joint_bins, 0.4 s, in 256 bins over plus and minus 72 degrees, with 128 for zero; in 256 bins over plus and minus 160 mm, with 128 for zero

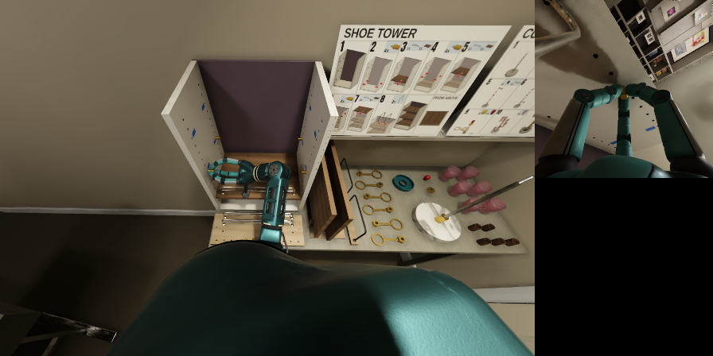R joints 32 16 99 59 -94 -92, 527 0 247, 41 91 11, -42 9 90, 6, tips 0 -12 152, 10 6 153, -10 6 152. Torso joints 656. Base. Head -23 56. Camera 95 -30 771, 52 -22 -83, -39 -92 0

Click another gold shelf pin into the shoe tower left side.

128 128 128 128 128 128 15 129 134 123 121 124 121 135 124 121 128 128 128 128 128 128
